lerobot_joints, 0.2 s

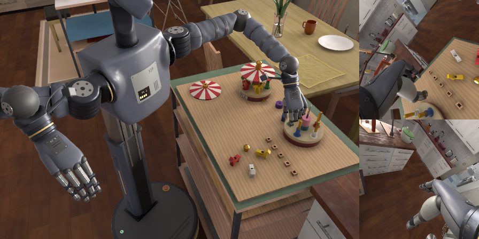R joints 68 124 -36 132 112 -71 20, 304 -408 1329, 0 0 -100, 100 0 0, 96, tips 15 -12 123, 21 106 124, 4 106 125, -13 107 122, -28 104 102. L joints 91 77 -104 99 104 -41 -33, 525 368 1074, 6 4 -100, -71 71 -1, 26, tips 15 -15 125, 16 -70 125, 6 -43 73, -10 -41 65, -21 -40 59. Torso joints 847. Base. Camera 796 -569 1903, -51 54 -67, 76 65 -5
{"right_j1.pos": 67.7, "right_j2.pos": 123.6, "right_j3.pos": -35.8, "right_j4.pos": 132.3, "right_j5.pos": 111.6, "right_j6.pos": -71.1, "right_j7.pos": 19.9, "right_grip.pos": 100, "right_thumb_x.pos": 14.9, "right_thumb_y.pos": -12.0, "right_thumb_z.pos": 123.1, "right_index_x.pos": 21.1, "right_index_y.pos": 105.6, "right_index_z.pos": 124.2, "right_middle_x.pos": 3.9, "right_middle_y.pos": 106.3, "right_middle_z.pos": 125.3, "right_ring_x.pos": -12.6, "right_ring_y.pos": 106.7, "right_ring_z.pos": 121.6, "right_little_x.pos": -28.2, "right_little_y.pos": 104.4, "right_little_z.pos": 102.2, "left_j1.pos": 90.5, "left_j2.pos": 76.6, "left_j3.pos": -104.4, "left_j4.pos": 99.0, "left_j5.pos": 103.8, "left_j6.pos": -41.0, "left_j7.pos": -32.5, "left_grip.pos": 27, "left_thumb_x.pos": 15.4, "left_thumb_y.pos": -15.5, "left_thumb_z.pos": 124.6, "left_index_x.pos": 15.6, "left_index_y.pos": -70.3, "left_index_z.pos": 125.2, "left_middle_x.pos": 6.3, "left_middle_y.pos": -43.4, "left_middle_z.pos": 73.4, "left_ring_x.pos": -10.1, "left_ring_y.pos": -40.5, "left_ring_z.pos": 65.5, "left_little_x.pos": -21.2, "left_little_y.pos": -39.6, "left_little_z.pos": 59.1, "t1.pos": 846.7, "forward.pos": 0.0, "left.pos": 0.0, "turn_left.pos": 0.0}

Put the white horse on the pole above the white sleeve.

{"right_j1.pos": 67.5, "right_j2.pos": 123.6, "right_j3.pos": -35.5, "right_j4.pos": 132.1, "right_j5.pos": 111.8, "right_j6.pos": -71.2, "right_j7.pos": 19.8, "right_grip.pos": 100, "right_thumb_x.pos": 14.9, "right_thumb_y.pos": -12.0, "right_thumb_z.pos": 123.1, "right_index_x.pos": 21.1, "right_index_y.pos": 105.6, "right_index_z.pos": 124.3, "right_middle_x.pos": 3.9, "right_middle_y.pos": 106.3, "right_middle_z.pos": 125.3, "right_ring_x.pos": -12.6, "right_ring_y.pos": 106.7, "right_ring_z.pos": 121.6, "right_little_x.pos": -28.2, "right_little_y.pos": 104.3, "right_little_z.pos": 102.2, "left_j1.pos": 91.4, "left_j2.pos": 74.1, "left_j3.pos": -106.8, "left_j4.pos": 97.6, "left_j5.pos": 110.9, "left_j6.pos": -41.9, "left_j7.pos": -44.2, "left_grip.pos": 25, "left_thumb_x.pos": 15.4, "left_thumb_y.pos": -18.9, "left_thumb_z.pos": 124.6, "left_index_x.pos": 15.6, "left_index_y.pos": -72.6, "left_index_z.pos": 125.6, "left_middle_x.pos": 6.3, "left_middle_y.pos": -43.8, "left_middle_z.pos": 74.7, "left_ring_x.pos": -10.1, "left_ring_y.pos": -40.5, "left_ring_z.pos": 66.8, "left_little_x.pos": -20.9, "left_little_y.pos": -39.6, "left_little_z.pos": 59.2, "t1.pos": 845.3, "forward.pos": 0.0, "left.pos": 0.0, "turn_left.pos": 0.0}
